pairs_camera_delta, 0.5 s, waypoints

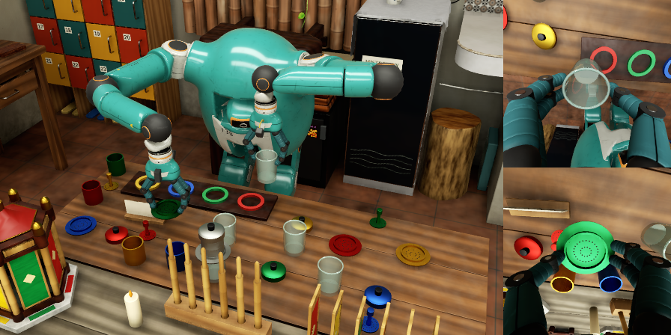R -228 100 1431, 2 84 54, 99 7 -15, 63, tips 0 -40 145, 12 40 147, -12 39 147. L 41 -30 1492, 2 84 54, -95 -14 26, 53, tips 0 35 145, 12 -35 147, -12 -34 147. Base. Camera 1723, -2 -84 -54

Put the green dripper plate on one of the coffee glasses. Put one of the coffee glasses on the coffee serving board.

R: position x=-48 y=-1 z=-8 rotation rx=+0.0 ry=+0.0 rz=+0.0 grip=-15 thumb thumb_x=+0 thumb_y=+14 thumb_z=-2 index index_x=+0 index_y=-11 index_z=-1 middle middle_x=+0 middle_y=-12 middle_z=-1 | L: position x=-105 y=+5 z=+48 rotation rx=-0.1 ry=-4.1 rz=-2.1 grip=-15 thumb thumb_x=+0 thumb_y=-14 thumb_z=-3 index index_x=+0 index_y=+11 index_z=-2 middle middle_x=+0 middle_y=+11 middle_z=-2
